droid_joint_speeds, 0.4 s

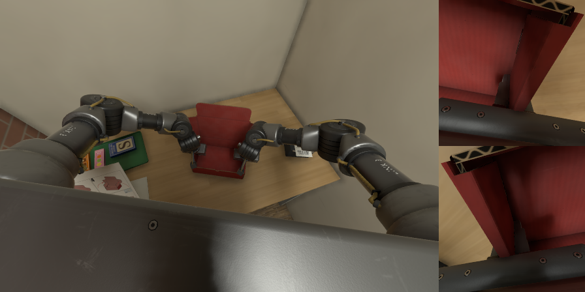R joints 61 8 -105 79 -58 -39 156, 487 -67 803, 26 -1 -97, 1 100 0, 9. L joints 62 24 -107 88 -51 -38 146, 490 173 804, 26 0 -97, 1 100 0, 9. Torso joints 886. Base. Head 8 60. Camera 118 8 1564, 49 7 -87, 14 -99 0

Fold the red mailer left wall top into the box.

[0.07, -0.35, 0.03, -0.72, 0.09, 0.33, -0.32, 0.93, 0.13, 0.09, -0.04, -0.33, 0.16, 0.36, -0.34, 0.93, 0.001, 0.000, 0.000, 0.000, 0.00, 0.00]
